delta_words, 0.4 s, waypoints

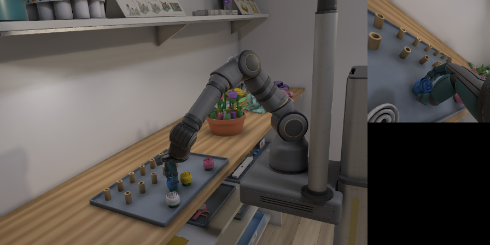R -75 477 897, 0 100 0, -35 0 94, 37, tips 13 14 104, 21 64 105, 6 63 105. Base. Camera 524, -2 30 95, 100 8 0

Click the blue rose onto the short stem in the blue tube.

R left 2 up 57 away 60 cw 3 close 15t502524494i498488497m499488497 B500500500
